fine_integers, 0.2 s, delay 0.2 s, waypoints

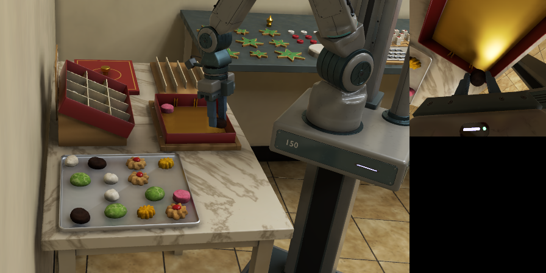R 200 -274 61, 3 17 -98, -99 13 0, 36. Base. Camera 1488 283 755, -80 -37 -47, -46 88 10
19981,-27414,6102,-19821,22576,1686,3585,0,0,0

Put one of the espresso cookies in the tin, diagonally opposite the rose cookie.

17923,-27363,6102,-20123,22324,1713,3360,-4,0,0
